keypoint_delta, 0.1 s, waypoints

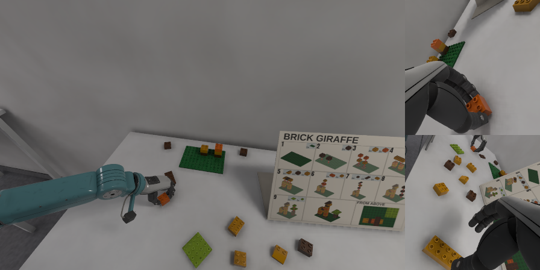R 484 478 8, -1 100 0, -76 -1 65, 62, tips 15 8 125, 21 85 126, 4 85 125. L -138 552 278, 0 100 0, -78 0 -63, 25, tips 15 -26 125, 21 -66 125, 4 -67 126. Base. Head 2 42. Camera 573, 0 67 74, 100 0 0

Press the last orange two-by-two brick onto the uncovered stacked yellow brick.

R504517501504500495499501502t500499500i500500500m500500500 L500500500511499509489499492t504465486i499522492m500513495 B500500500 E500500
